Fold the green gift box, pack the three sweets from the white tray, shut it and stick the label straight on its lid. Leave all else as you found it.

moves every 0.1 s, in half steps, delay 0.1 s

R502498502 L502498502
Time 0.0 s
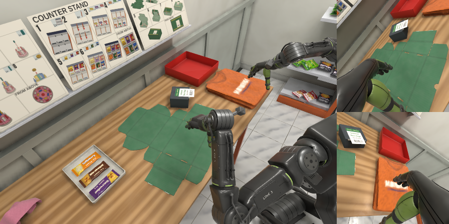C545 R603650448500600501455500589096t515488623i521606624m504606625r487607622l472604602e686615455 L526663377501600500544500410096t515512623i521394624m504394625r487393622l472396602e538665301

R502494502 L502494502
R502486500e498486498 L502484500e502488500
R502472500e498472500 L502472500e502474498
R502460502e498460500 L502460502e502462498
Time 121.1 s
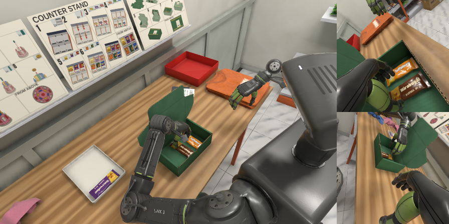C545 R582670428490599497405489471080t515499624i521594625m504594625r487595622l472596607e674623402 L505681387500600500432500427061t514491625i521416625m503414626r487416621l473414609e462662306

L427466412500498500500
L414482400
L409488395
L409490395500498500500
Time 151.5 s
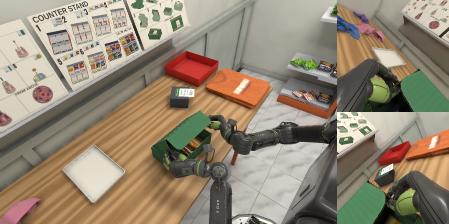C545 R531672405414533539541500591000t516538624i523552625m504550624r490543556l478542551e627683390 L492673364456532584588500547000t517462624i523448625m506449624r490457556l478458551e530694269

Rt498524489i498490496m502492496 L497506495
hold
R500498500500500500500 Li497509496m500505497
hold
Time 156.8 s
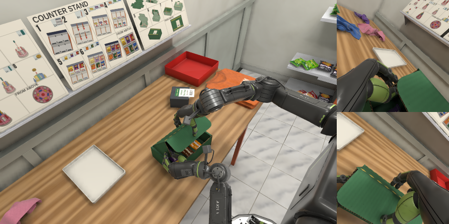C545 R509657381503600497429504570072t515503624i524590625m507590625r490540566l479539560e590627404 L492673363456533583588499547000t515460624i525447625m505448625r490457556l478458551e530694268

hold
Lt497485494i498507497m499502499
Lt500499500i500501500m499500500
Lt500502500i500498500m500498500
Rt500502500 Lt500504500i500496500m500496500
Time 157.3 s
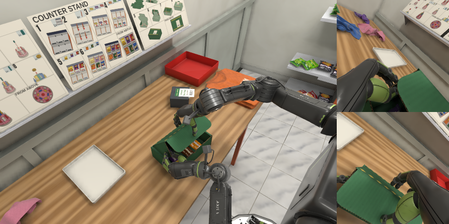C545 R509657381503600497429504570072t515503624i524590625m507590625r490540566l479539560e590627404 L492674363456533583588499547000t516462625i525447625m506447625r490457556l478458551e530694268

Rt500502501 Lt499505499i500492500m500493500r500501502l500501501
Lt499505500i499493500l500502504
Lt500503500i499496500r500502506l501503504
Lt500501500r500501504l501501505
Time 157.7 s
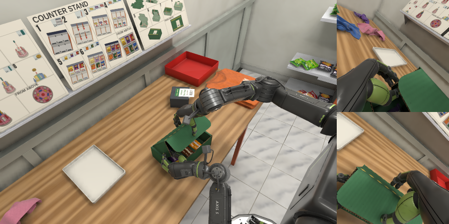C545 R509657381503600497429504570071t515504625i524590625m507590625r490540566l479539560e590627404 L492674363456534583588500547013t515467624i524439625m506440625r490458558l478460553e529694268

L510496490t500506500i500495500m500493500
L524494468r500500502l500500503
L529494446r500500502
Rt500500499 L523492436i500498500r500500502l500500502e502502444
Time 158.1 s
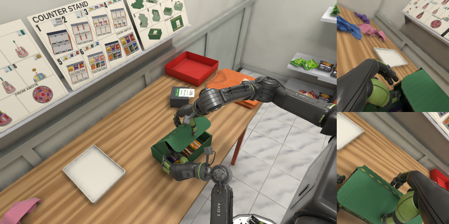C545 R509657381503600497429504570071t515504625i524590625m507590625r490540566l479539560e590627404 L495674358456534583588500547023t515472624i524434625m506434625r490459563l478461558e532695262

L503490432499502504500r500500502
L478492427498508509500r500500502
Rt500499500 L463494436496522519500
L466500469492542537500e435420365
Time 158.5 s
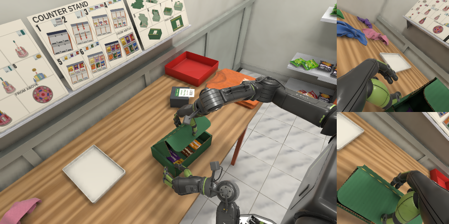C545 R509657381503600497429504570071t515504624i524590625m507590625r490540566l479539560e590627404 L493672343458533585590505543025t515473624i524433625m506433625r490459565l478461559e526690241

Rt500499500 L473506498486558550500
L476508511484566557500
L481508515485562552500
L486506511488548539500
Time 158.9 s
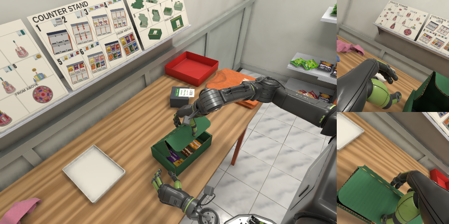C545 R508657381503600497429504570072t515503624i524590625m507590625r490540566l479539560e590627404 L487674343486531594591542500025t515473624i524433625m506433625r490459565l478461559e513670221

L488502509492536530500e485472487
L490500510494532528500e499496496
L491498514493530526500e526536508
L493502514492524520500e575594533
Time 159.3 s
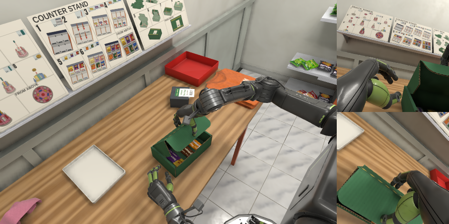C545 R509657381503600497429504570072t515503624i524590625m507590625r490540566l479539560e590628404 L485676345505535593574561473025t515473624i524433625m506433625r490459565l478461559e514670220

L492506502495516513500e601610547
L495504495496512511500e575576545
Rt500501501 L498498500496512511500
L497498505496512511500
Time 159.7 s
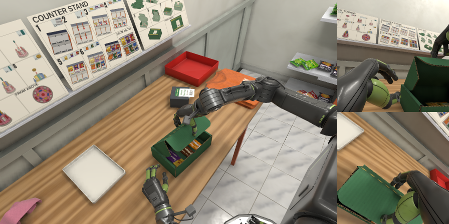C545 R509657381503600497429504570072t515503624i524590625m507590625r490540566l479539560e590627404 L483677346512539591563568462025t515473624i524433625m506433625r490459565l478461559e528686228

L495498505498514511500e495508522
L497498505498514511500
L497496505497512513500e482496512
L497498505497512513500
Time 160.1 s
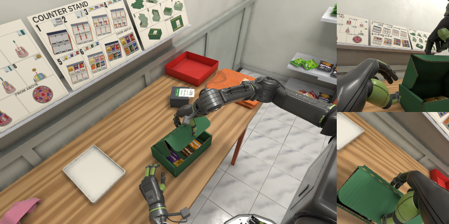C545 R509657381503600497429504570071t515503625i524590625m507590625r490540566l479539560e590627404 L482677347518542589553572455025t515473624i524433625m506433625r490459565l478461559e527687232

L495498505497516513500
Rt500500499 L487498513492532526500
L477496526488554546500
L472494533483564555500
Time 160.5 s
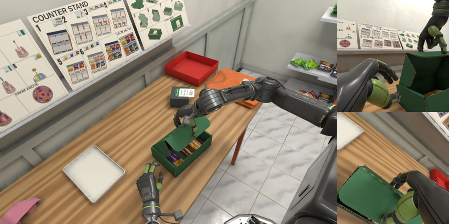C545 R509657381503600497429504570071t515504625i524590625m507590625r490540566l479539560e590627404 L481678348525548584536576446025t515473624i524433625m506433625r490459565l478461559e521686237

Rt501500500 L475492534484566557500
L489496533486556548500
L504502536490542537500
L518514537493526522500
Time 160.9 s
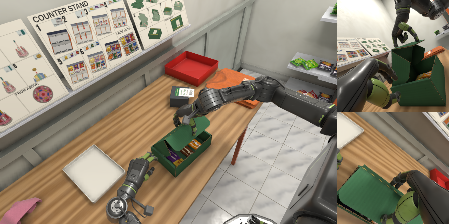C545 R508657381503600497429504570072t515503624i524590625m507590625r490540566l479539560e590627404 L476679356536570561470571436025t515473624i524433625m506433625r490459565l478461559e499671261

L529524537496510509500
L526532527
L517532513
L509530502
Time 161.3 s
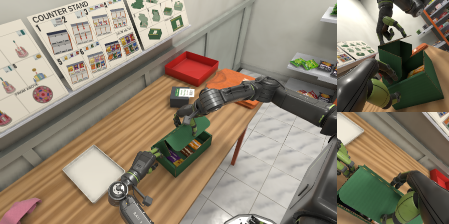C545 R509657381503600497429504570071t515504624i524590625m507590625r490540566l479539560e590627404 L480684362536574557460567437025t515473624i524433625m506433625r490459565l478461559e500671266

L507524496
L507516494
L508514498i500503500
Li500506499
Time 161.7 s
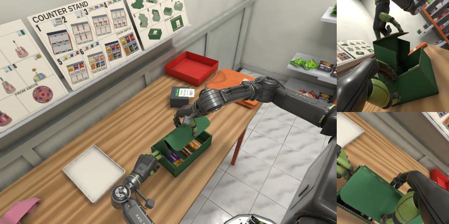C545 R509657381503600497429504570071t515504624i524590625m507590625r490540566l479539560e590627404 L481688362536573558461568438028t515473624i524428626m506433625r490459565l478461559e501673266

Li500507499
R504500501t500503500i500497500m500497500 Li500508499
R506510499502500502500t500506500l500500499 L509510502497502503500i500509499
R508522498505500505500t500513500i500494500m500494500r500500497l500500497 Li500510498
R508528498508500510500t500515499i500493500m500493499l501500497 Li500510498
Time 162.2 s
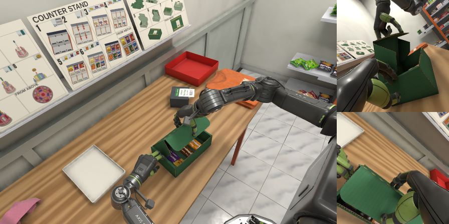C545 R509658381502600498429503570067t516506624i524588625m507588625r490540566l479539560e590628404 L481687362536573558461568438028t515474624i524429626m506433625r490459565l478461559e501673266

R508528498513500513500t500506500i500496500m500497500r500500497 L508512500i500511498
R509524496518500518500t500505500i500494500m500495500r500501498l500501498e514510509 Li499511498
R507522496524500525500t500504500i500494500m500495500e511512506 Li499511498
R506520499529500528500t499505500 Li499512497
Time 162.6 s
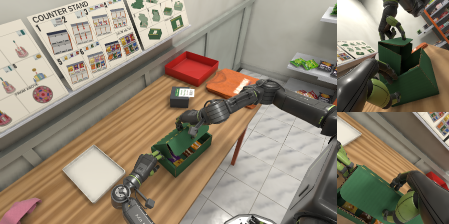C545 R510663381489599510430485569053t516514624i524582625m507582625r490541562l479540556e594632406 L481687362536573558461568438027t515474624i524430626m506433625r490459565l478461559e501673266

R506522499531500530500t499506500i500496500m500497500
R506522499532500532500t500506500i499496500m500497500 Li500513497
R506524499532500532500t500506499m500497500
R506526499531500530500t500506499i500496500m500497500e501524496 Li499514497
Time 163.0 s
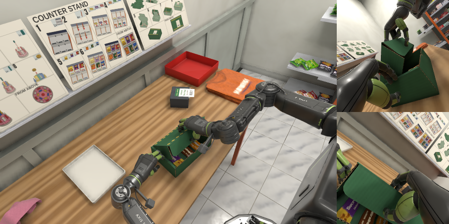C545 R510667381467589532437454562044t515518624i523577625m507577625r490541561l478540556e595638406 L481687362536573558461568438027t515474624i524431626m506433625r490459565l478461559e501673266

R506528499531500530500t500506499i500497500m500497500l501500501e496524491
R507530496524500525500i500497500e498528490
R507528496516500519500e498526490 Li499514496
R504516501t500507500i500498500m500498500
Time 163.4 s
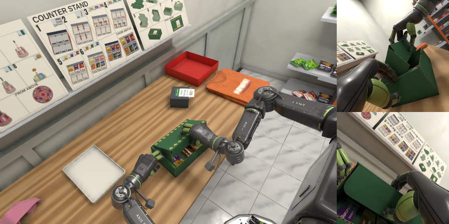C545 R511671380451572548448431550039t515519624i523573625m507574624r490541561l479540556e594643404 L481687362536573558461568438026t515474624i524432626m506433625r490459565l478461559e501673266

Rt500500501i501501500m500501501r500498504l500499503
Rm500501501r500498505 Li499514496
R500500502500500500500i500502500r500498505 L500498502500500500500
R500500502r499500504l500500501
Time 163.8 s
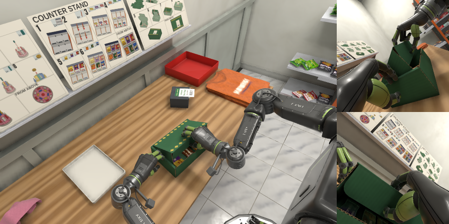C545 R511672379449570550450429549041t515518625i524574625m507574625r490539565l479539559e594643404 L481687362536573558461569438026t515474624i524433625m506433625r490459565l478461559e501673266

Li499508498
Ri500499500r500501500 L504498499i500492502
Rt500502499r500501499 Li501489503
R502500502500500502500i500498500 L506500499498500502500i501490502
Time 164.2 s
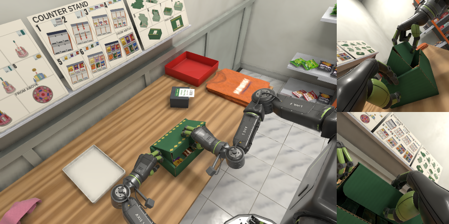C545 R511672379449570550450429549043t515518625i524575625m507575626r490540567l479539560e594643404 L481687362536573558461569438022t515473624i523441624m506433625r490459565l478461559e501673266

R503504503503500503500t500503499m500498499 L508506498497500503500i500495501
R504510501t501509499i500496500m500495499r500500499l500500499 L510508500497502503500i500496501
R507516496500500500500i500496499r500500497l500500498 Li500496501
R508520492495500495500t501504500i500498500m500498500r500500499l500500499
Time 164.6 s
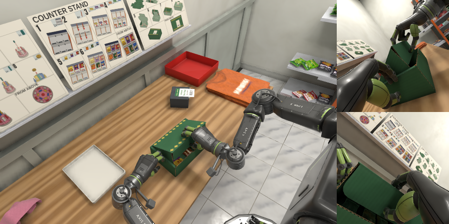C545 R511674379448569551451427548041t515519624i524575626m507575625r490540566l478539559e594645404 L482688362535574557460567437024t515473624i523436625m506433625r490459565l478461559e501673265

R510520492488500490500t500498500i500501500m500501500r500500501l500500501 Li501495501
R512514491482500482500t500495500i500503500m500503500
R514506491473500471500t500495500i500505500m500505500e506492507 Li501495502
R516498490466500467500t500491500i500509500m500509500e506482511 L502488500i501495502
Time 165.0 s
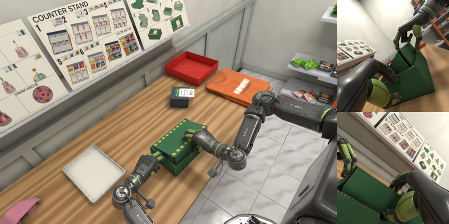C545 R514678377456579543444439555048t515515624i524578626m507578626r490540566l478539559e595645404 L482689362536574557460567437025t515473624i523435625m506433625r490459565l478461559e501673265

R518494490466500467500t500493500i500508500m500509500e504482509 L495468497
R516500488469500470500i500506499m500506499 L487452488497500503500
R514508489476500477500l501500500 L483450477491498504500i500500499
R512512491482500482500i499499500m499498499 L479452470487500507500i500503499
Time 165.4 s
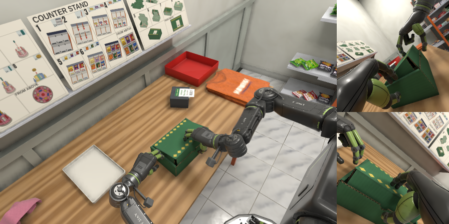C545 R517678375475594524433465566066t514509624i524589625m507590625r490540566l478539559e596643406 L480683361535575556459566437027t515473624i524430627m506433625r490459565l478461559e499671265

R511518494484500485500i499497500m499495500 L475458462482500512500
R507522496487500488500m500494500 L474460457477500515500
R506522499490500490500i500497500m500493500 L476462454475500516500
R504516499492500493500m500493500 L476462456477500515500
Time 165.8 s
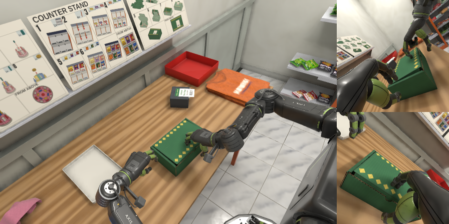C545 R519683373487598512430482569065t515508624i523587625m506589625r490540566l479539559e597645405 L473674351527586543454550427026t515474624i524433626m506433625r490459565l478461559e492660258

R504508499 L476462456476500513500
L482470465480500511500
Rm500495501
L502496498
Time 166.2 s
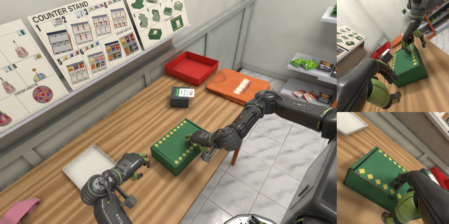C545 R519684372489599510429485569063t515508624i523586625m506587625r490540566l479539559e597645405 L467668342518594529450534421026t515474624i524433626m506433625r490459565l478461559e489653256

hold
hold
R504506499500500498500
Rm500495500
R504508499
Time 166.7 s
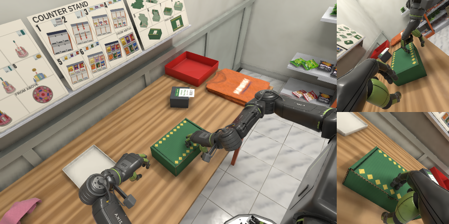C545 R519684373489599510429485569063t515508624i523586625m506586625r490540566l479539559e597645405 L467668342518594529450534421026t515474624i524433626m506433625r490459565l478461559e489653256

hold
R504508499
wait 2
R507474515508500510500
R514450528519500520500
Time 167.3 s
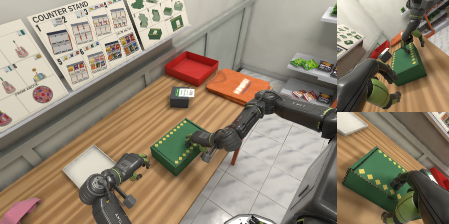C545 R519682374486598514430481569061t515508624i523586625m506582625r490540566l479539559e598645406 L467668342518594529450534421026t515474624i524433626m506433625r490459565l478461559e489653256

R516434533524502525500m500501500
R513438530524502523500m500504500
R508460519516500515500
Re503488505
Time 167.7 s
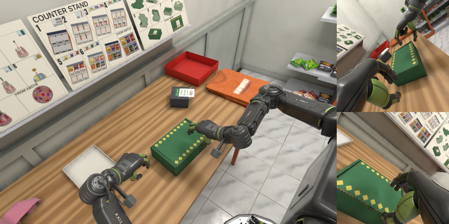C545 R521670380471591528435459564062t515508624i523586625m506585625r490540566l479539559e602641410 L467668342518594529449534421026t515474624i524433626m506433625r490459565l478461559e489653256

hold
R502498500
hold
Rt500498500i499503501m500495499
Rt500492501i497510501m499479490
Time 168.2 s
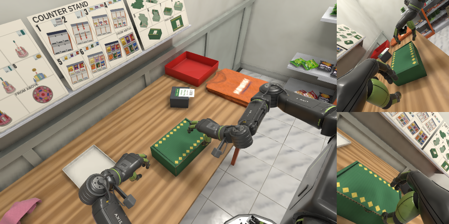C545 R521670381471591529435459564062t515508624i523586625m506585625r490540566l479539559e602640410 L467668342518594529450534421026t515474624i524433626m506433625r490459565l478461559e489653256

Rt500485500i494515500m499466472
R502498500t501483498i494514498m500468457
Ri495509498m501481466
hold
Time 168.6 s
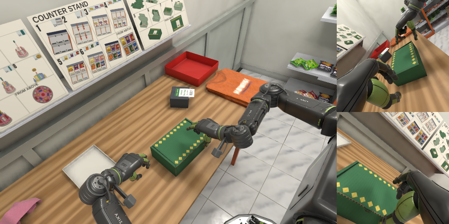C545 R521670380471591529435459564068t515492624i517603625m505547588r490540566l479539559e602640410 L467668342518594529450534421026t515474624i524433626m506433625r490459565l478461559e489653256

Rm500498493
Rt500499500m500500495
hold
hold
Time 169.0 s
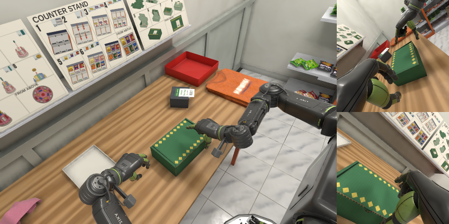C545 R521670380471591529435459564072t515488623i515606624m506543576r490540566l479539559e602640410 L467668342518594529450534421026t515474624i524433626m506433625r490459565l478461559e489653256

B505499500
B516497500
B529494500
B538492500
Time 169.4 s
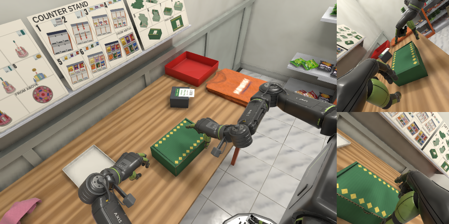C545 R520670382471591529435459564072t515488623i515606624m506544575r490540566l479539559e600640412 L466667343518594529450534421026t515474624i524433626m506433625r490459565l478461559e487653258

B540492500
B535493500
B524495500
B510498500
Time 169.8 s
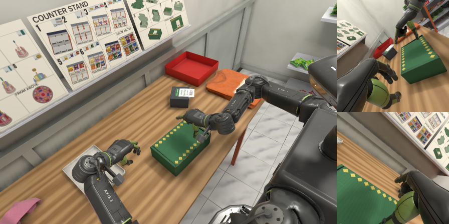C545 R508671399471592528435460565072t515488623i515606624m506544575r490540566l479539559e589640428 L454669361519594528450534421026t515474624i524433626m506433625r490459565l478461559e476653274

hold
hold
hold
hold
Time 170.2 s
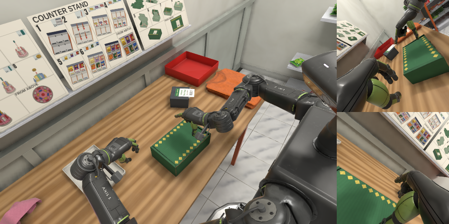C545 R509670398471591529435459564072t515488623i515606624m506544575r490540566l479539559e589640428 L455667359518594529449534421026t515474624i524433626m506433625r490459565l478461559e476653274

hold
hold
hold
hold
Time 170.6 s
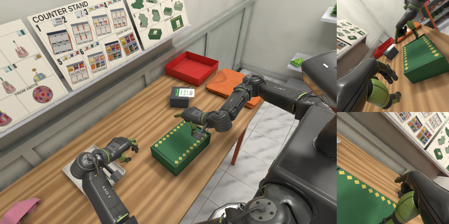C545 R508670399471591529435459564072t515488623i515606624m506544575r490540566l479539559e589640428 L454668361518594529449534421026t515474624i524433626m506433625r490459565l478461559e476653274

hold
hold
Re505530495
Re507558486
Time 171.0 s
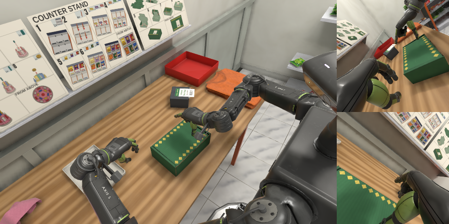C545 R508670399471591529435459564072t515488623i515606624m506544575r490540566l479539559e589642427 L455668360518594529450534421026t515474624i524433626m506433625r490459565l478461559e476653274

Re508566480
Re507566474
R502500500e508564472
Re507564468
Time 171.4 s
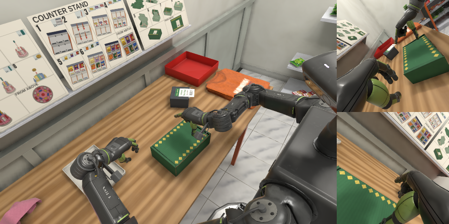C545 R508670399471591528435459564072t515488623i515606624m506544575r490540566l479539559e591653424 L455668360518594529450534421026t515474624i524433626m506433625r490459565l478461559e476653274

R505500503502498502500t500508501i500496501e510558469
R519500529504492507500t500517502i500489502e547536500
R532500561507486513500t500516501i500484501
R540500579508484517500t500513500i500487500
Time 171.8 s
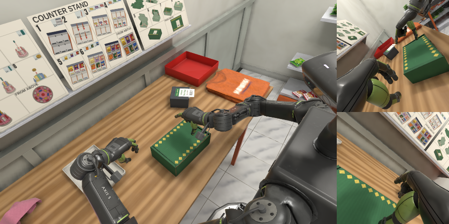C545 R510670403467590529434456561056t515500625i515597625m506544575r490540566l479539559e602665422 L454668360518594529450534421026t515474624i524433626m506433625r490459565l478461559e476653274

R542500581508482519500t500512500i500489500
R540500577508482517500t500513500i500488500
R538500578508482517500t500513500i500488500e620466523
R538502578508482519500t500510500i500488500
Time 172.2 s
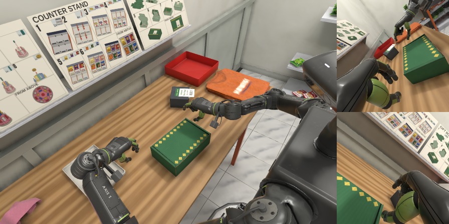C545 R517671419454584530433446550035t515513625i515583626m506544575r490540566l479539559e622662428 L455668361518594529449534421026t515474624i524433626m506433625r490459565l478461559e476653274

R540502579508482519500t500508500i500489500
R540502577506482517500t500499500i500497500
R538500578506480517500t501509498i501489498m500500498r500500498l500500499
R535500576508480519500t500501500i500498500m501500500r500500499l500499500
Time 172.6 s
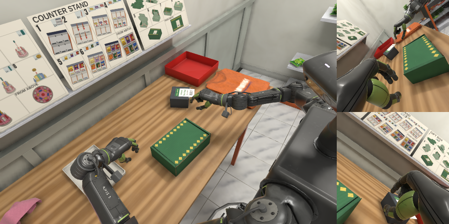C545 R525671436440575527435434538018t515523625i515570626m506543575r490540566l479539559e646654429 L455668360518594529450534421026t515474624i524433626m506433625r490459565l478461559e476653274

R536500578508482519500t501510498i501490498m500500498r500500498l500500499
R535500576508482517500t499500501i499502501m500500501r500500501l500500501
R535500574508480517500t500505499i500495499m500500499r500501500l501500500
R535502574508482517500t499497501i499504501m500500501r500500501l500500501
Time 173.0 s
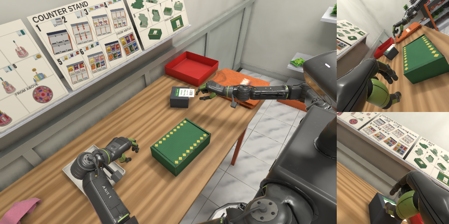C545 R533671456426564521440423523010t516529624i516564625m506543573r490540565l478539559e657656423 L455668360518594529450534421026t515474624i524433626m506433625r490459565l478461559e476653274

R537504576508482517500
R532506571508484517500
R526508560508486517500
R513516542505490515500
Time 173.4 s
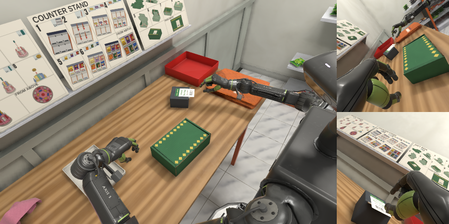C545 R540673472417553515448415511013t515527624i515566625m506543574r490540566l478539560e651666420 L455668361518594529450534421026t515474624i524433626m506433625r490459565l478461559e476653274

R503524524503494514500
R494532510503498514500
R488536503503500512500
R486540501503500512500
